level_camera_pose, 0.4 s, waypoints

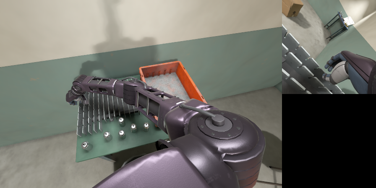R -367 586 337, -5 98 20, -97 0 -23, 13, tips 13 26 105, 20 53 105, 5 52 105, -9 34 55, -18 33 50. Base. Head -33 56. Camera 659, 0 83 56, 100 0 0
R408647334495598520403500477013t500500500i500500500m500500500r500500500l500500500 B500500500 E500500

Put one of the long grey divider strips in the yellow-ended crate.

R408651334495598520403500476013i500500499 E501500
